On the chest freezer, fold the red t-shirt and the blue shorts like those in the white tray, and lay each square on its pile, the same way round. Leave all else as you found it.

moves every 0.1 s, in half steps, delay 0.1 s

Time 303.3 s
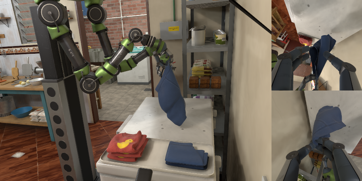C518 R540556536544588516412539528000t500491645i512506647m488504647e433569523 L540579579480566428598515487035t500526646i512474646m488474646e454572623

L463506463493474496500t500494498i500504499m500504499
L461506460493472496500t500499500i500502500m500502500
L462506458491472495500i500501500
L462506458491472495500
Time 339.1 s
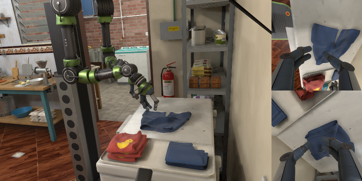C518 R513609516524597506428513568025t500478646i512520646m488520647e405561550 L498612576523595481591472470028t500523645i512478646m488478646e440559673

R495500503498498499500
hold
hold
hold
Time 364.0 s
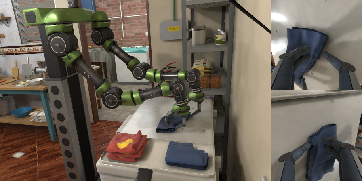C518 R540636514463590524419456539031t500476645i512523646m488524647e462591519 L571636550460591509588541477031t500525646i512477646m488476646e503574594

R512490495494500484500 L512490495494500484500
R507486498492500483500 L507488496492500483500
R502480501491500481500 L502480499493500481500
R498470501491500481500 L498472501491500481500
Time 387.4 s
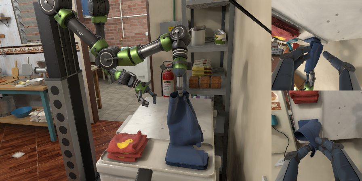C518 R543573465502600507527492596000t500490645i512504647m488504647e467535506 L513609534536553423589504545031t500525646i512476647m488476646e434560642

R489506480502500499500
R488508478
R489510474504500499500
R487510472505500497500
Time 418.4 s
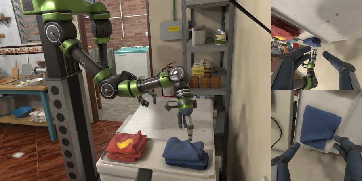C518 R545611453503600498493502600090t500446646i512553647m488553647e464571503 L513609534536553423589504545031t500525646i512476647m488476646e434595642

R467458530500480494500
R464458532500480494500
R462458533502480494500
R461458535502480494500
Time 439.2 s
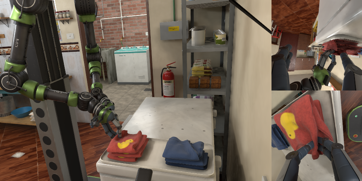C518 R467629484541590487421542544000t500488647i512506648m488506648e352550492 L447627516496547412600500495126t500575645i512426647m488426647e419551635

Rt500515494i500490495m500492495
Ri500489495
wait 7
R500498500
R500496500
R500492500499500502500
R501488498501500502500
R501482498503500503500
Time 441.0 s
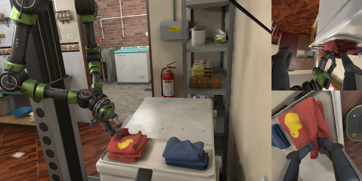C518 R467626484539591489420539545000t500490647i512505648m488506647e351550493 L447627516496547412600500495126t500575645i512426647m488426647e419551635

R504476495505500504500
R504476495505502505500
R504478493507502506500
R507478491507502506500
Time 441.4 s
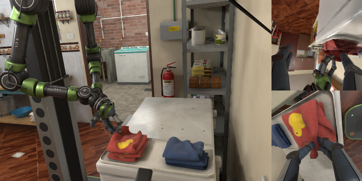C518 R468622483537593492419536546000t500490647i512505648m488506647e351549496 L447627516496547412600500495126t500575645i512426647m488426647e419551635

R505480491507502506500
R505480491507502506500
R505480491507502506500
R507478490507502506500
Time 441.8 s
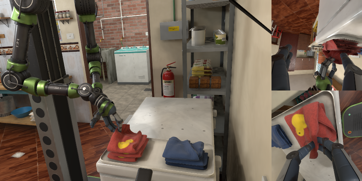C518 R468619481533594495418532548000t500490647i512505648m488506647e352550498 L447627516496547412600500495126t500575645i512426647m488426647e419551635

R507478490507502506500
R505480489
R505484491505500504500
R504488493503500503500
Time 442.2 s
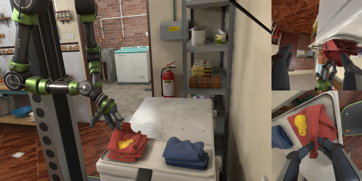C518 R469616480531595498418528550000t500490646i512505648m488506647e354551500 L447627516496547412600500495126t500575645i512426647m488426647e419551635

R501492496503500503500
R501496498
hold
hold
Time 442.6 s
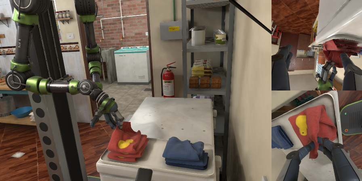C518 R470614479529596500417525550000t500490646i512506648m488506647e355551501 L447627516496547412600500495126t500575645i512426647m488426647e419551635

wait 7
L499500498
L499502496
L500504492
L501508490502502499500
L502510486
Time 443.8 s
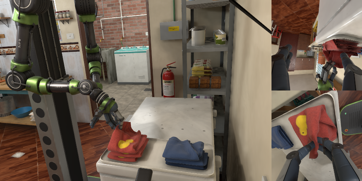C518 R470614479529596500417525550000t500490646i512506648m488506647e355551501 L447628516496547412600500495126t500575645i512426647m488426647e419552635

L503514482504504499500
L504518478
L505520476504504499500
L503522474504504499500
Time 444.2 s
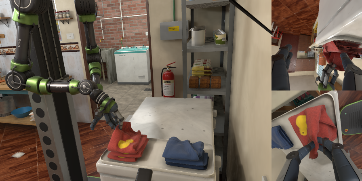C518 R470614479529596500417525550000t500490646i512506648m488506647e355551501 L448630513494549413600500493126t500575645i512426647m488426647e420553632

L503522476504506499500
L503522476504504499500
L502522480504504501500
L499524481504502501500
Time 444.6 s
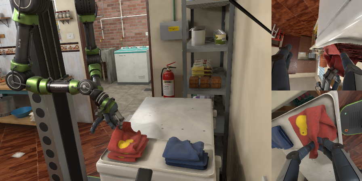C518 R470614479529596500417525550000t500490646i512506648m488506647e355551501 L448633509492550414600499491126t500575645i512426647m488426647e420555627

L499524483504502499500
L497524482504500499500
L497524482504500499500
L496522484504500499500
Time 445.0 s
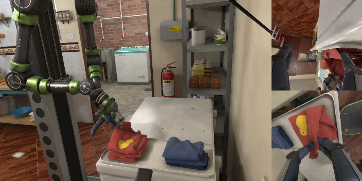C518 R470614479529596500417525550000t500490646i512506648m488506647e355551501 L448637506492552415599500490126t500575645i512426647m488426647e421556622

L496520484504500499500
L497516487
L497514487500500500500
L496510486498500501500
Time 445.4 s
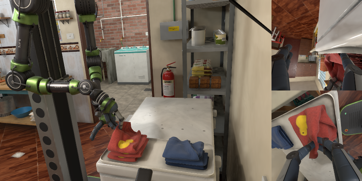C518 R470614479529596500417525550000t500490646i512506648m488506647e355551501 L447641503492554416599499490126t500575645i512426647m488426647e422557618

L495508488
L493504488494500500500
L494502486491500502500
L494502486489500501500t500501500
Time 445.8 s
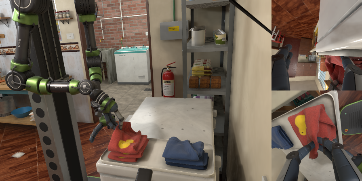C518 R470614479529596500417525550000t500490646i512506648m488506647e355551501 L447642501492553416600500490126t500575645i512426647m488426647e423557615

L494502486489500501500
L494500486487500501500
L493500488487500501500
L495498488487500501500
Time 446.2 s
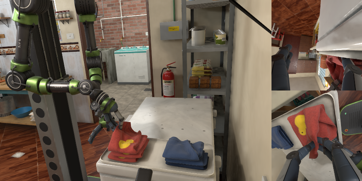C518 R470614479529596500417525550000t500490646i512506648m488506647e355551501 L446643499491548412600500490126t500575645i512426647m488426647e424558612

L494498492489500501500
L494498492489500501500
L493496494491502502500
L495498496494502500500t500499500
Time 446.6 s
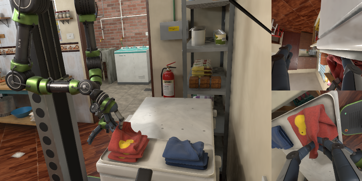C518 R470614479529596500417525550000t500490646i512506648m488506647e355551501 L445642497491542409600500490126t500576645i512426647m488426647e424558609

L497498497494500500500
hold
L498498499
L498498499
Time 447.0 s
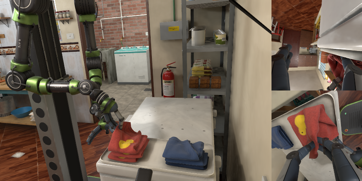C518 R470614479529596500417525550000t500490646i512505648m488506647e355551501 L444642496491538408600500490126t500575645i512426647m488426647e425558608

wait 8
L499498502
L498496501498500499500
L498492501
L496488501496500501500
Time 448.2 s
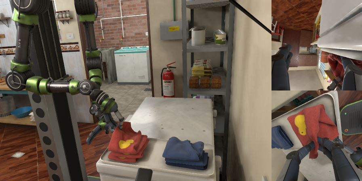C518 R470614479529596500417525550000t500490646i512506648m488506647e355551501 L444642496491538408600500490126t500575645i512426647m488426647e425558608

L496486501496500501500
L496484501496500501500
L496484499496500501500
L497482497496500501500
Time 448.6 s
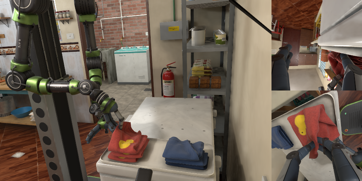C518 R470614479529596500417525550000t500490646i512505648m488506647e355551501 L444640496491536407600500490126t500575645i512426647m488426647e425558609

L497484497496500501500
L497484497496500499500
L497484497496500499500
L497484497496500499500
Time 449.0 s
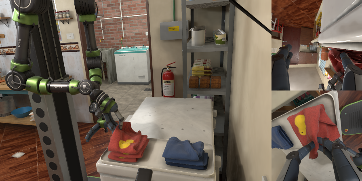C518 R470614479529596500417525550000t500490646i512506648m488506647e355551501 L443637495491534406600500490126t500575645i512426647m488426647e424558611

L497484497496500501500
L499484496
L499488496
L499492498
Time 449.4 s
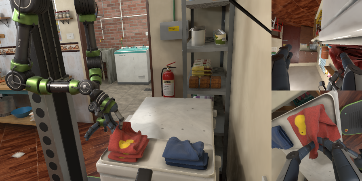C518 R470614479529596500417525550000t500490646i512506648m488506647e355551501 L443634495491532406600500490126t500575645i512426647m488426647e424558612

L498496499
hold
hold
hold
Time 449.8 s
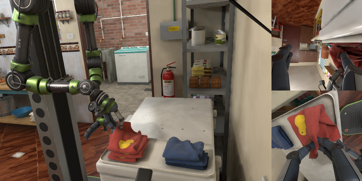C518 R470614479529596500417525550000t500490646i512505648m488506647e355551501 L443633494491531406600500490126t500575645i512426647m488426647e424558612

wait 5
L500498500
L500496500
L500494500
L498492499
L499490498
L499486496
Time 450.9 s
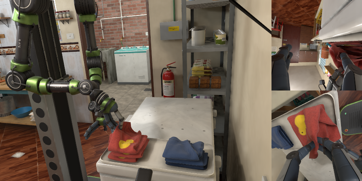C518 R470614479529596500417525550000t500490646i512505648m488506647e355551501 L443633494491531406600500490126t500575645i512426647m488426647e424558612

L501484496
L501484496
L503484497
L505484497
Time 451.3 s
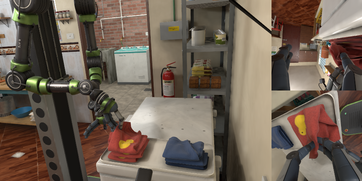C518 R470614479529596500417525550000t500490646i512505648m488506647e355551501 L443630493491532406600500490126t500575645i512426647m488426647e424558613

L507484496
L509484496502500499500
L514486496
L516486496504500499500
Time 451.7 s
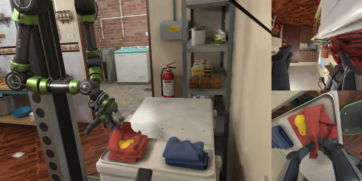C518 R470614479529596500417525550000t500490646i512505648m488506647e355551501 L444628492491532406600500490126t500575645i512426647m488426647e424557614

L516490494
L514492494504500499500
L516496494504500499500
L516498496506500500500
